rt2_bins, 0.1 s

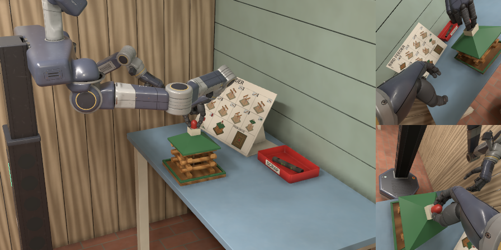R 533 -83 213, 0 0 -100, -71 70 0, 19, tips 15 31 124, 24 64 125, 6 65 125, -10 40 63, -21 39 57. L 456 163 226, 0 0 -100, -94 35 0, 60, tips 15 -9 124, 24 -84 126, 6 -85 126, -10 -40 66, -21 -39 59. Base. Camera -254 -1771 1021, 38 84 -40, 91 -41 1

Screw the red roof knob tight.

0 128 128 128 126 129 108 245 128 128 128 128 128 128 128 128 128 128 128 128 128 128 128 128 128 128 128 128 128 95 128 128 128 128 128 128 128 128 128 128 128 128 128 128 128 128 128 128
